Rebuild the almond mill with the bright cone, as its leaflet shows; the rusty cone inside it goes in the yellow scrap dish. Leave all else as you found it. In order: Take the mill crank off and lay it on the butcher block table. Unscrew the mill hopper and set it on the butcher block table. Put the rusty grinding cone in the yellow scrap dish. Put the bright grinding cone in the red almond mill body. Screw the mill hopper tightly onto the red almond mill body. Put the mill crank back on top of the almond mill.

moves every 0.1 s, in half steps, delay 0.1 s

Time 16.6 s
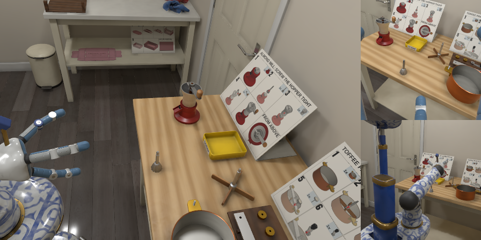C542 R451612349580514558550536422142t500418647i571541647m429541647e324622296

hold
R500494500
R500482500e500482500
R500466500e500466500
R500454500e500456500
R500450500e500454502
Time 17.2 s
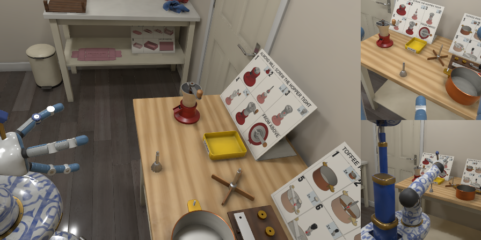C542 R451606348580514558550536422142t500418647i571541647m429541647e324618297

R500450500e500452502
R500454500e500454500
R500456500e500456500
R500460500e500458498
R502470500e500464494
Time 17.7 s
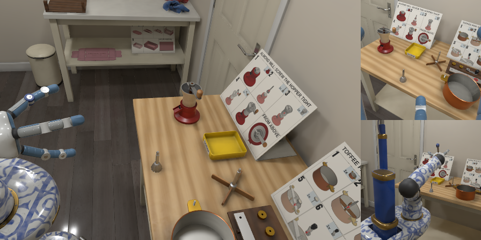C542 R451593349580514558550536422142t500418647i571541647m429541647e324605297

R502486500
R500496500
hold
hold
hold
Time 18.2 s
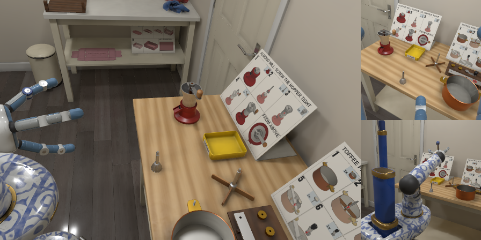C542 R451590349580514558550536422142t500418647i571541647m429541647e324601296

B500502500
B501507500
B503515500
B504523500
B505531500
B506538500
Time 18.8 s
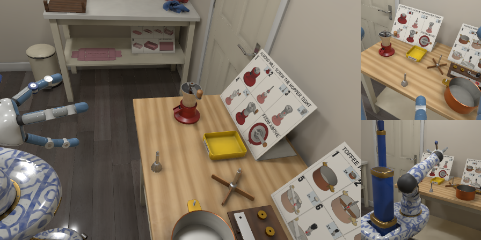C542 R453590354580514558550536422142t500418647i571541647m429541647e325601303

B507545500
B507549500
B508553500
B509555501
B509557501
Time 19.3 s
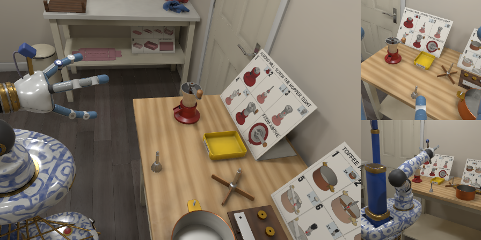C542 R457590379580514558551536422142t500418647i571541647m429541647e330601327

B509557500
B508554500
B508551500
B507546500
B506541500
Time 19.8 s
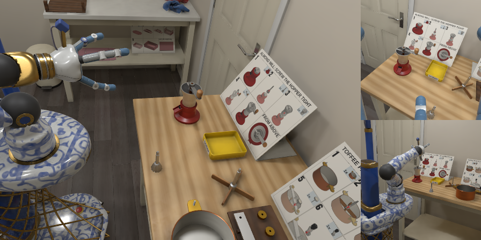C542 R464590409580514558551536422142t500418647i571541647m429541647e336601357

B505534500
B504526500
B503519500
B502510500
hold
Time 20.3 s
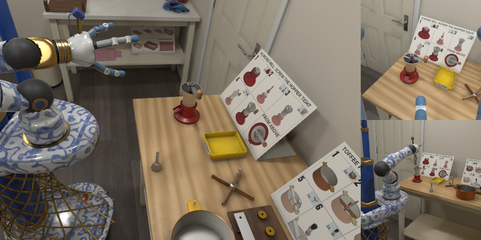C542 R467590426580514558551536422142t500418647i571541647m429541647e339601373

hold
hold
hold
hold
hold
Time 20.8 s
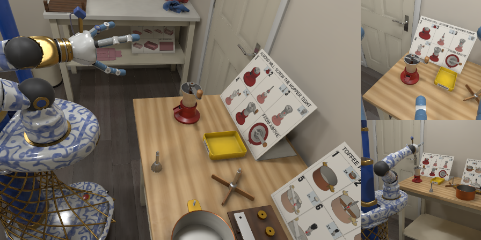C542 R467590427580514558551536422142t500418647i571541647m429541647e340601374

hold
R514486505488502505500t500503500i498499500m502499500
R531472512473504512500t500504501i495497502m505497502
R552464527461504520500t500515504i480489505m520489505
R568464540454502525500t500503499i497499499m503499499
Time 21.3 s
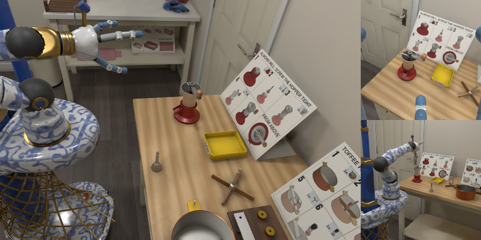C542 R470588427580523555548530418142t500421647i569540647m431540647e342592380

R577474557452502529500t500505498i497499497m503499497
R580488569454502531500t500505498i498499497m502499497
R580506573460500530500t500508500i493496499m507496499
R580522573466500530500t500509500i491494500m509494500
R574534569472500530500t500509500i491494500m509494500
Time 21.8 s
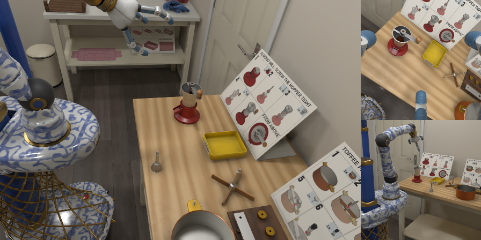C542 R490584442568564535542505409116t500433647i557533647m443533647e369561407

R570544567474500528500i491494500m509494500
R566554562476498527500t500506500i490495500m510495500
R564562558480500527500t500506500i490495500m510495500
R561568554484502527500t500507500i490494500m510494500
R555572550484502529500t500508500i490494500m510494500
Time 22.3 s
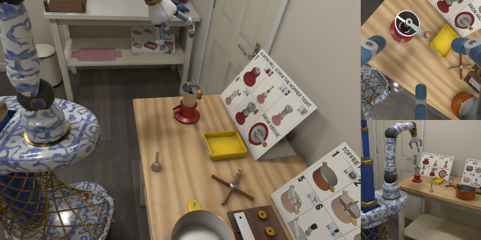C542 R508598459546587517542495409086t500445647i542525647m458525647e402555426

R553580543486502529500t500508500i490494500m510494500
R550586539488502527500t500510500i495497500m505497500
R544590531490504527500t500512500i495497500m505497500
R540590527492506528500t500512500e591558550
R535588520496506526500t500508498i486492496m514492496
